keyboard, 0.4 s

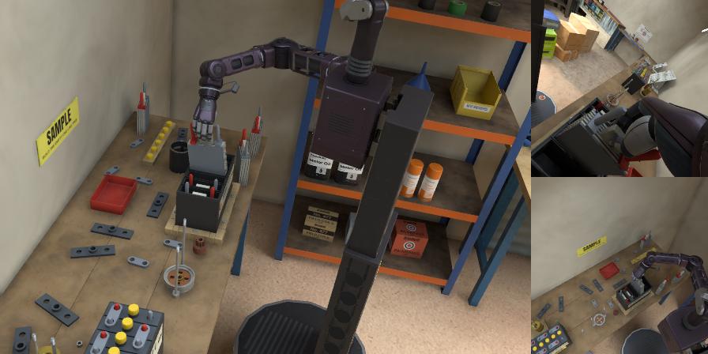R -58 941 1448, 0 100 0, -8 0 -100, 6, tips 13 31 104, 18 49 105, 4 49 105, -11 48 103, -23 45 92. Base. Camera 2011, 8 59 80, 99 -13 0

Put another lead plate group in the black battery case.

> f11 x6
